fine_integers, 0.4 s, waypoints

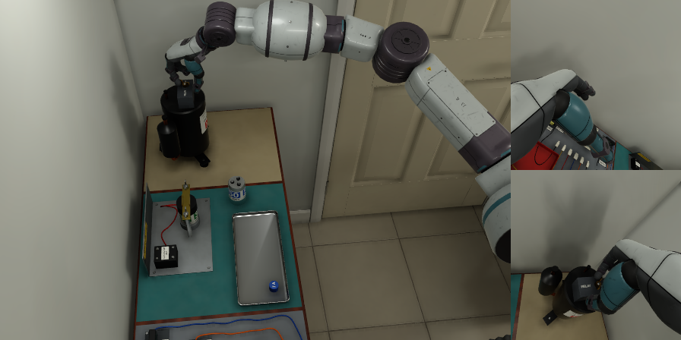R 910 -691 290, 1 1 -100, 86 -50 0, 24, tips 21 27 153, 23 89 155, 9 54 93. L 717 280 424, 47 -77 -44, -79 -59 17, 119, tips 21 13 152, 30 -130 154, 6 -130 154. Base. Camera 717 427 1259, 0 -63 -77, -100 1 -1
90981,-69105,29048,-27195,-15653,-133,2393,2118,2737,15321,2258,8944,15468,852,5395,9329,71730,28009,42393,20587,-9034,11575,11900,2135,1350,15194,2992,-12956,15361,576,-13007,15449,0,0,0

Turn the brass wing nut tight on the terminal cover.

90978,-69305,29048,-29192,-11533,-33,2301,2127,2728,15323,2163,8689,15412,848,5393,9338,71669,27993,42496,20587,-9040,11581,11900,2134,1349,15194,2992,-12956,15361,576,-13006,15449,6,-3,-2
